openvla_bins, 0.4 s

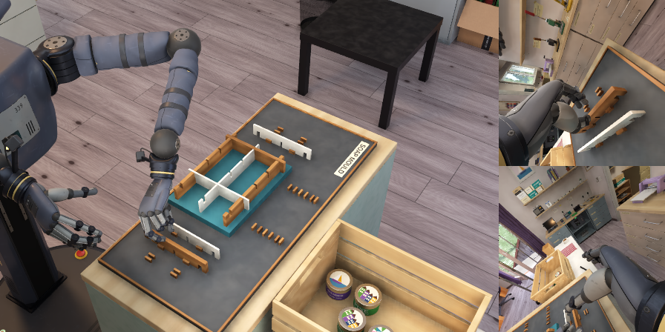R -319 96 1258, 89 12 44, 23 72 -66, 96, tips 15 -12 123, 21 106 124, 4 106 125, -13 107 122, -28 104 102. L -211 165 1534, 36 85 38, 60 -53 60, 20, tips 15 -29 124, 24 -64 125, 6 -65 125, -10 -41 66, -21 -39 60. Camera 1273, -1 -71 -70

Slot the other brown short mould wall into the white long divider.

128 128 128 128 128 128 255 128 128 128 128 128 128 128 128 128 128 128 128 128 128 128 129 145 144 126 127 129 52 128 128 128 128 128 128 128 128 128 128 128 128 128 128 128
